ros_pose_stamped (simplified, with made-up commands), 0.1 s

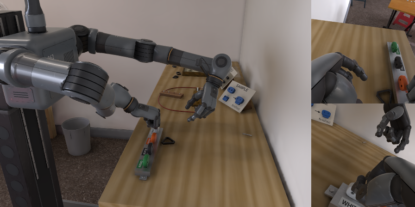R 451 79 45, 15 23 -96, 98 5 17, 0, tips 38 63 102, 25 43 64, 6 40 65, -13 38 59. L 595 79 125, -66 4 -75, -33 88 34, 36, tips 17 -11 123, 27 -81 125, 6 -44 75, -13 -40 67. Base. Camera 683 -889 592, -21 89 -40, 98 22 -2
right_pose: {position: {x: 0.4513, y: 0.0791, z: 0.0451}, orientation: {x: -0.675, y: -0.724, z: -0.137, w: 0.023}}
right_gripper: {position: 0.0000}
right_thumb: {thumb_x: 0.0377, thumb_y: 0.0634, thumb_z: 0.1021}
right_index: {index_x: 0.0248, index_y: 0.0426, index_z: 0.0643}
right_middle: {middle_x: 0.0056, middle_y: 0.0405, middle_z: 0.0648}
right_ring: {ring_x: -0.0130, ring_y: 0.0378, ring_z: 0.0595}
left_pose: {position: {x: 0.5946, y: 0.0791, z: 0.1248}, orientation: {x: 0.222, y: -0.908, z: -0.106, w: 0.339}}
left_gripper: {position: 0.0356}
left_thumb: {thumb_x: 0.0165, thumb_y: -0.0106, thumb_z: 0.1233}
left_index: {index_x: 0.0267, index_y: -0.0815, index_z: 0.1249}
left_middle: {middle_x: 0.0056, middle_y: -0.0439, middle_z: 0.0745}
left_ring: {ring_x: -0.0131, ring_y: -0.0403, ring_z: 0.0667}
base: {forward: 0.0000, left: 0.0000, turn_left: 0.000}

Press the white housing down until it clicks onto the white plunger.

right_pose: {position: {x: 0.4491, y: 0.1117, z: 0.0426}, orientation: {x: -0.675, y: -0.724, z: -0.137, w: 0.022}}
right_thumb: {thumb_x: 0.0372, thumb_y: 0.0647, thumb_z: 0.1012}
right_index: {index_x: 0.0248, index_y: 0.0423, index_z: 0.0640}
right_middle: {middle_x: 0.0056, middle_y: 0.0405, middle_z: 0.0646}
right_ring: {ring_x: -0.0130, ring_y: 0.0380, ring_z: 0.0597}
left_pose: {position: {x: 0.5947, y: 0.0797, z: 0.1245}, orientation: {x: 0.222, y: -0.908, z: -0.105, w: 0.339}}
left_gripper: {position: 0.0353}
left_thumb: {thumb_x: 0.0159, thumb_y: -0.0106, thumb_z: 0.1233}
left_index: {index_x: 0.0263, index_y: -0.0810, index_z: 0.1249}
left_middle: {middle_x: 0.0056, middle_y: -0.0433, middle_z: 0.0744}
left_ring: {ring_x: -0.0133, ring_y: -0.0402, ring_z: 0.0659}
base: {forward: 0.0001, left: 0.0000, turn_left: 0.000}
